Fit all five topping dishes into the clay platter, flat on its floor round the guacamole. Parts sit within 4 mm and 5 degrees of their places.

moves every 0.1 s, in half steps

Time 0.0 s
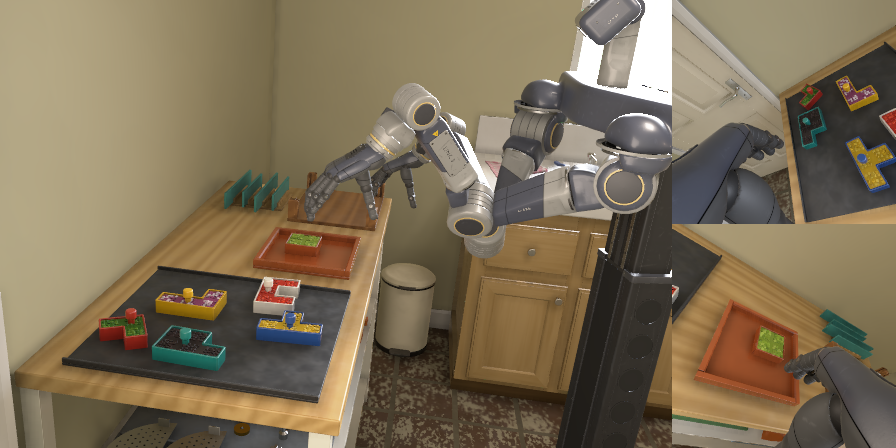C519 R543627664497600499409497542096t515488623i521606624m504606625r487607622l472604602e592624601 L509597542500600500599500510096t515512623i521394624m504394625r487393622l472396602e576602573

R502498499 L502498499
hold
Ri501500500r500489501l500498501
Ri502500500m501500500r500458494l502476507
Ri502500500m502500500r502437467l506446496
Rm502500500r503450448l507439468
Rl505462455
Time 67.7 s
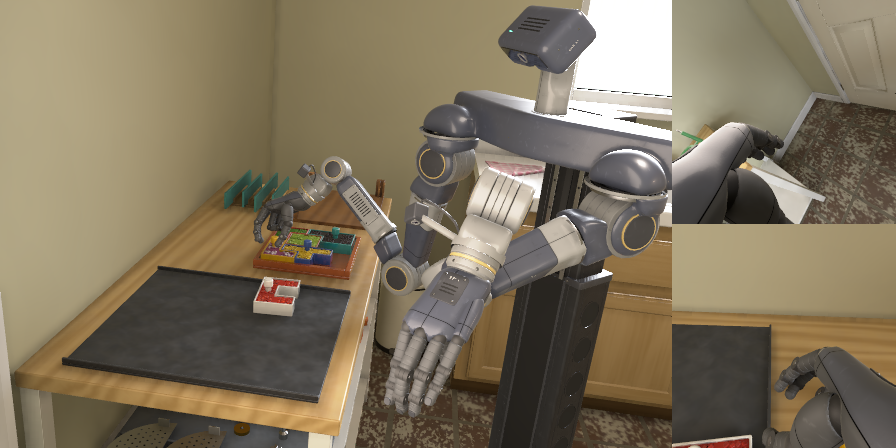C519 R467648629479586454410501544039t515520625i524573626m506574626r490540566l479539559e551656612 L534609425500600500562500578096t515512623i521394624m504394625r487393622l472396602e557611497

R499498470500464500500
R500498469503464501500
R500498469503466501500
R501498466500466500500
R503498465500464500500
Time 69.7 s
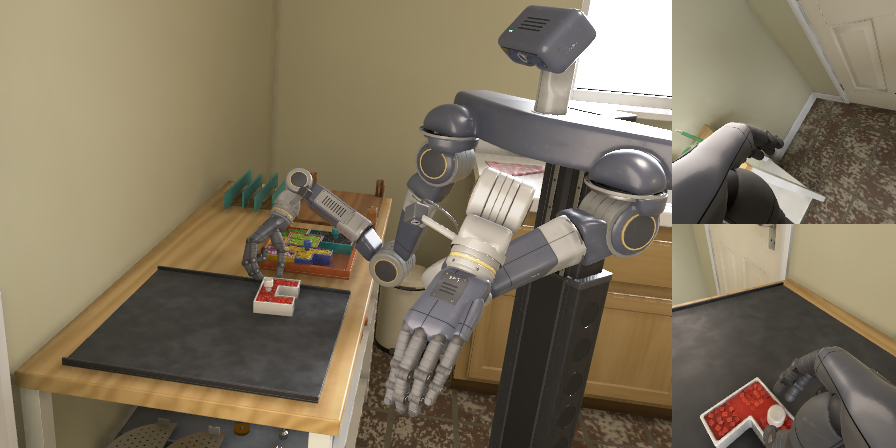C519 R469659605521588457410500457034t515522625i524570626m506571626r490540566l479539559e544654617 L534608425500600500562500578096t515512623i521394624m504394625r487393622l472396602e557611497

R504522500t500505500i500493500m500494500
R504514498t500505500i500493500m500494500
R502508499t500505500i500493500m500494500
R502504499t500505500i500498500m500494500
Rt500500499i500499499m500494500
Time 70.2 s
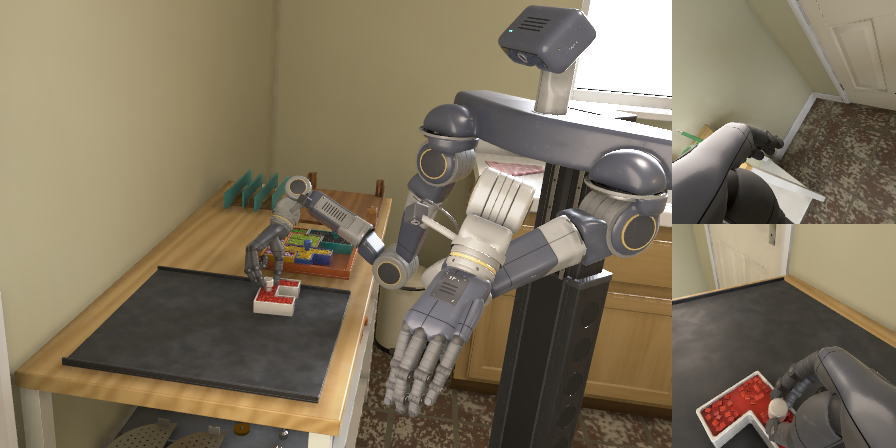C519 R469664604521588456410500457017t515529625i524561626m506562626r490540566l479539559e545654616 L534609425500600500562500578096t515512623i521394624m504394625r487393622l472396602e557611497

R503500501t501511497i499492498m500496498r500500499
Rt502521493i498487496m499492495r500500497l500500498
Rt502526491i497486495m499490494l501500497
Rt502523492i497488496m499491496r500500497
Rt501520493i498489496m500493497r500500497l501501497
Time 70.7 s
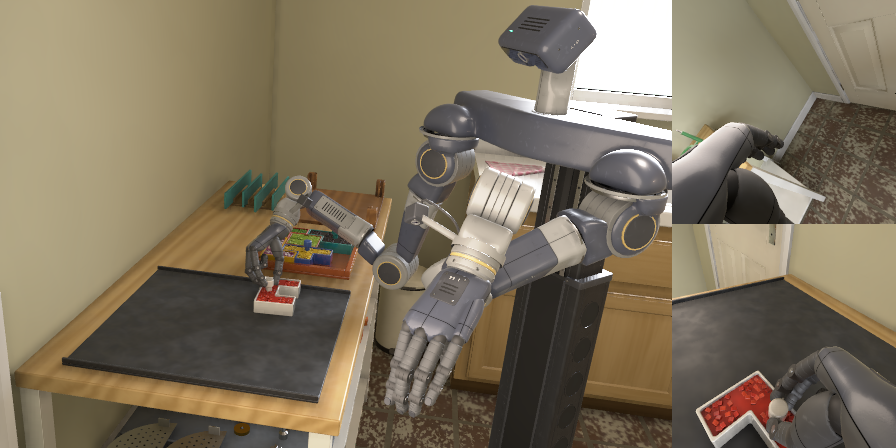C519 R469664605521588457410500457014t515531624i524559626m506559625r490540563l479539557e545654616 L534609425500600500562500578096t515512623i521394624m504394625r487393622l472396602e557611497

Rr500500497
Rr500500497l500500498
Rr500501497l500500498
Rl500500498
Rr500501498l500501498
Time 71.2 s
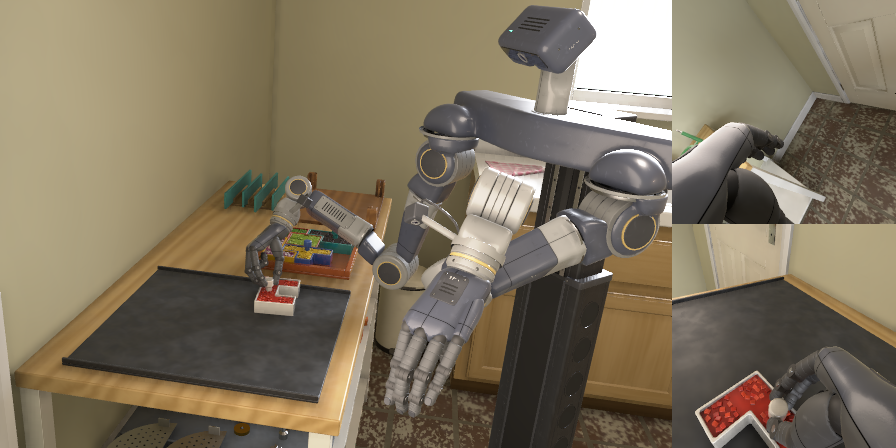C519 R469664605521588457410500457014t515531624i525559626m506560625r490540559l479540554e545654616 L534609425500600500562500578096t515512623i521394624m504394625r487393622l472396602e557611497

Rl501499503
hold
hold
Rl502499503
hold
Rl502499502
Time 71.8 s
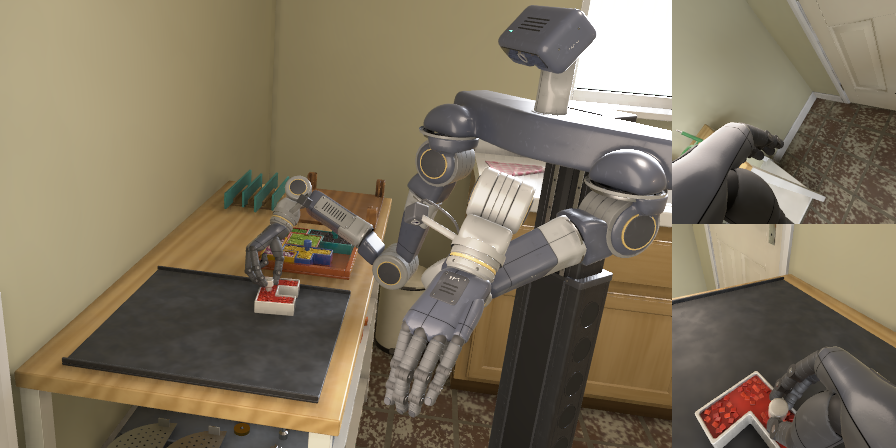C519 R469664605521588457410500457014t515531624i525559626m506560625r491541558l481537558e545654616 L534609425500600500562500578096t515512623i521394624m504394625r487393622l472396602e557611497

Rl501498502
hold
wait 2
R502488499
R502474499
R503456501499500503500
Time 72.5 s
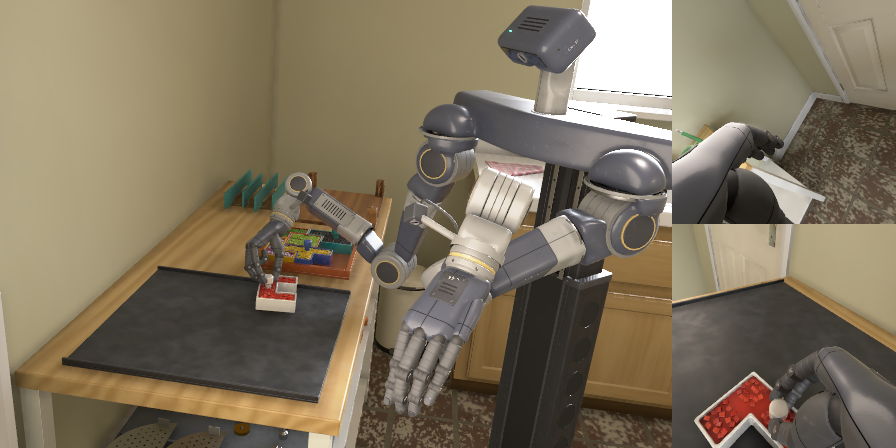C519 R469661604521588457410500457014t513531624i525559626m506561625r491541558l481536559e544654617 L534609425500600500562500578096t515512623i521394624m504394625r487393622l472396602e557611497

R503448501
R504464500
hold
hold
R502496499
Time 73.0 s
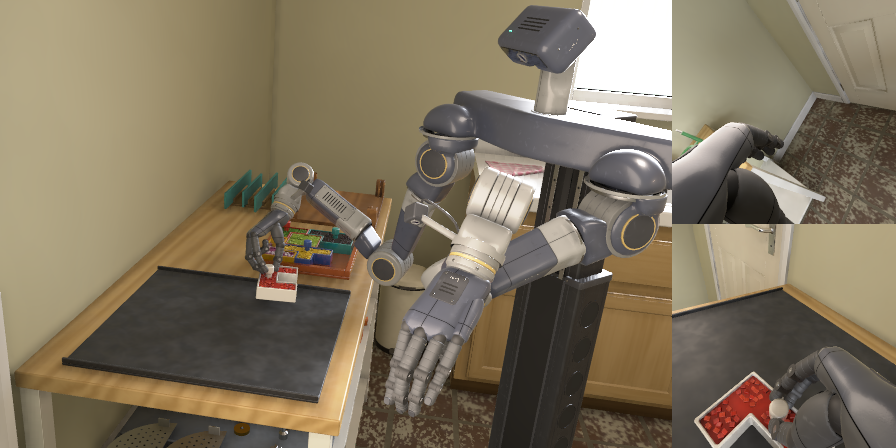C519 R469656605520588456410500457014t513531624i525559626m506561625r491541558l481536559e542653618 L534608425500600500562500578096t515512623i521394624m504394625r487393622l472396602e557611497

R503492501499500498500
R501476502500502496500
R500456504502506495500
R502444513503514492500
R502444521504524489500
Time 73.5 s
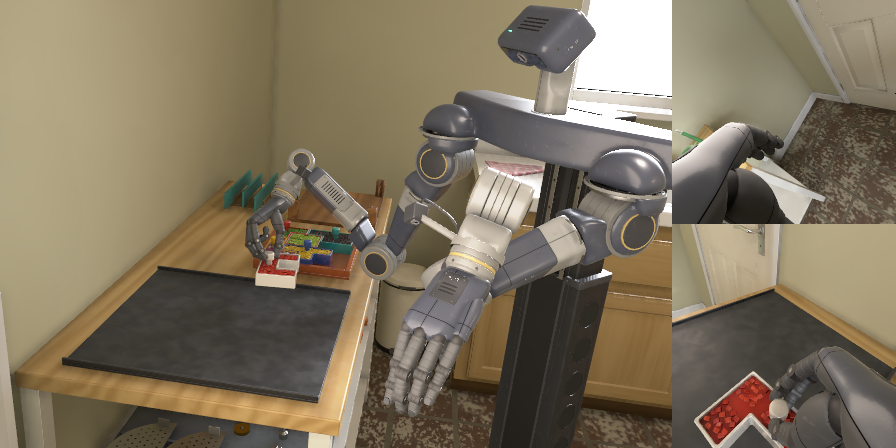C519 R469646607522587456407505465014t513531624i525559626m506561625r491541558l481536559e538651621 L534608425500600500562500578096t515512623i521394624m504394625r487393622l472396602e557611497

R502458528501532493500
R506474530501536497500
R507486532500536500500e518508500
R507492532500536500500e521508498
R508496530500536500500e521510492
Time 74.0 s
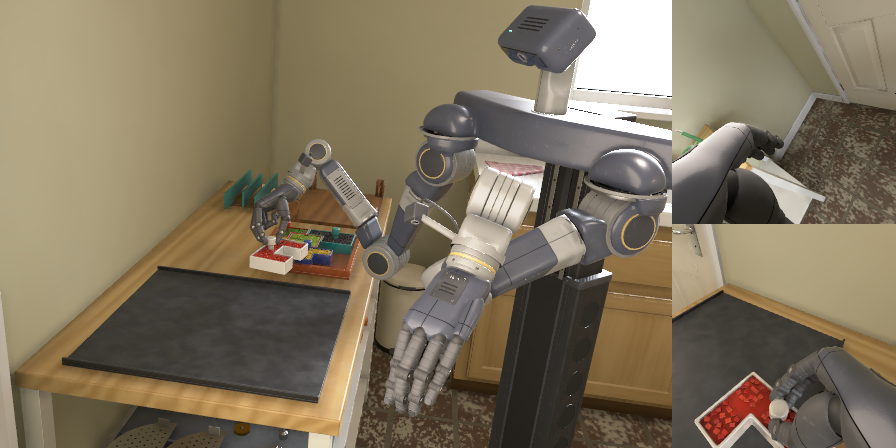C519 R469642614509587451400507495014t513531624i525559626m506561625r491541558l481536559e540651621 L534608425500600500562500578096t515512623i521394624m504394625r487393622l472396602e557611497

R507496528500534500500
R509496529500536500500
R511496528500536500500
R511496528500536500500
R510498526502536499500
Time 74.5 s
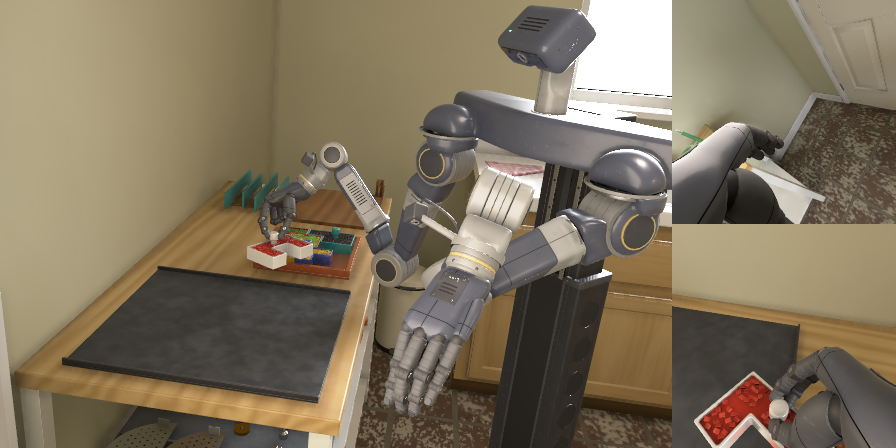C519 R470642623490587451406507533014t513531624i525559626m506561625r491541558l481536559e545654618 L534608425500600500562500578096t515512623i521394624m504394625r487393622l472396602e557611497

R512496525500536500500
R512496525500536500500
R515496526500536500500
R514496524500534500500
R516498523500534500500
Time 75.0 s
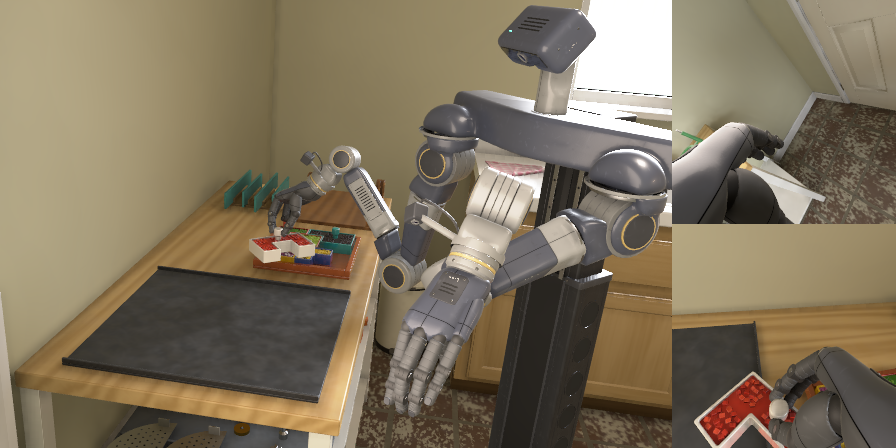C519 R472642630475587457421508560014t513531624i525559626m506561625r491541558l481536559e550656613 L534608425500600500562500578096t515512623i521394624m504394625r487393622l472396602e557611497

R516496523500536500500
R518496523500536500500
R517496521500536500500
R517498521502536499500
R519496522502536499500
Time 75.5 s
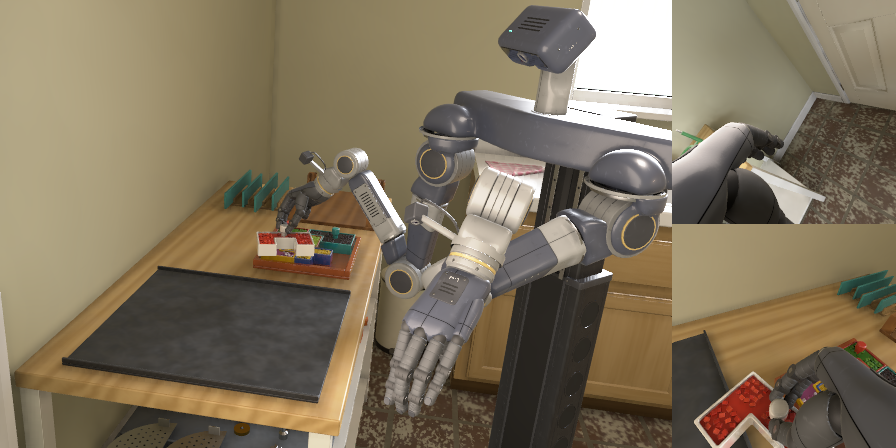C519 R476642637461587470450507586014t513531624i525559626m506561625r491541558l481536559e553657609 L534609425500600500562500578096t515512623i521394624m504394625r487393622l472396602e557611497

R521496521500536500500
R521498521500536500500
R520498519500536500500
R520496519500536500500
R522496518500536500500
